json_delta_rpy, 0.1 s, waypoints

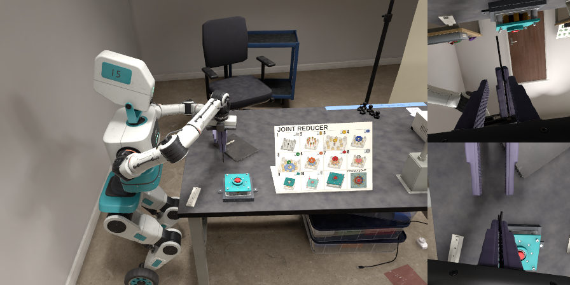R 469 -124 159, 0 1 -100, 99 -15 0, 3. L 461 -54 163, 0 -100 -1, 100 0 0, 36. Base. Camera 451 -1253 990, -2 82 -57, 100 -2 -6

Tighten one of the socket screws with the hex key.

{"right": {"position": {"x": 5.4, "y": -43.3, "z": 1.3}, "rotation": {"roll": -0.1, "pitch": -0.1, "yaw": 39.6}, "grip": 0.00}, "left": {"position": {"x": -0.1, "y": -0.5, "z": -0.2}, "rotation": {"roll": 0.1, "pitch": -0.1, "yaw": -0.3}}, "base": {"forward": -0.1, "left": 0.0, "turn_left": 0.0}}
